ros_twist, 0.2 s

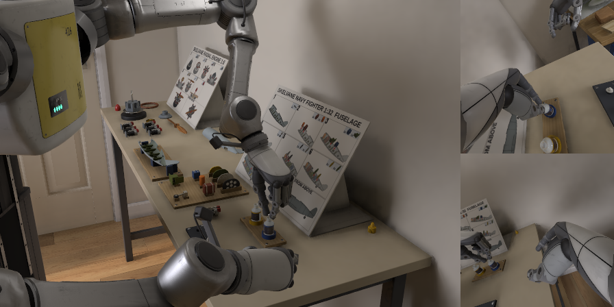R 551 -185 102, -4 82 -57, 100 5 0, 30, tips 13 19 134, 16 83 136, 7 47 80, -11 43 71. L 550 55 73, 0 0 -100, -74 67 0, 0, tips 17 -41 135, 17 -61 136, 7 -47 75, -11 -45 67. Base. Camera 561 -901 597, -10 92 -37, 100 10 -2

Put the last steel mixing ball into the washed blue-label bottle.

right_twist: {linear: {x: 0.000, y: 0.000, z: 0.000}, angular: {x: 0.00, y: 0.00, z: 0.00}}
right_gripper: {position: 0.030}
right_thumb: {thumb_x: 0.000, thumb_y: 0.000, thumb_z: 0.000}
right_index: {index_x: 0.000, index_y: 0.000, index_z: 0.000}
right_middle: {middle_x: 0.000, middle_y: 0.000, middle_z: 0.000}
right_ring: {ring_x: 0.000, ring_y: 0.000, ring_z: 0.000}
left_twist: {linear: {x: 0.000, y: 0.000, z: 0.000}, angular: {x: 0.00, y: 0.00, z: 0.00}}
left_gripper: {position: 0.000}
left_thumb: {thumb_x: -0.001, thumb_y: 0.007, thumb_z: 0.001}
left_index: {index_x: 0.000, index_y: -0.005, index_z: 0.001}
left_middle: {middle_x: 0.000, middle_y: 0.000, middle_z: 0.000}
left_ring: {ring_x: 0.000, ring_y: 0.000, ring_z: 0.000}
cmd_vel: {linear: {x: 0.000, y: 0.000}, angular: {z: 0.00}}
